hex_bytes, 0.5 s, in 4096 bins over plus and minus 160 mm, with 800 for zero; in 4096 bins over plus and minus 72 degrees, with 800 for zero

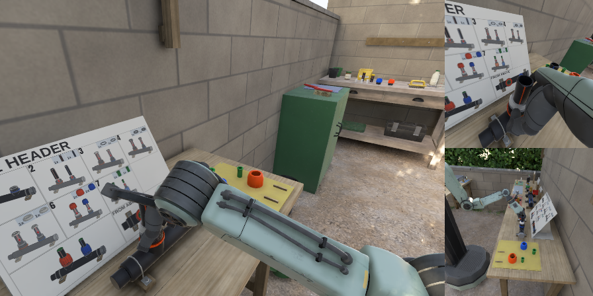R -151 387 379, -42 91 2, 4 -1 100, 25, tips 24 26 128, 22 87 131, 8 53 81, -13 50 72. Base. Camera 475, 1 43 90, 100 -2 0

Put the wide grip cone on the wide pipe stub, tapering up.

859805733800800800E9A8128387E98037DE7F28008008008008007EE800800800
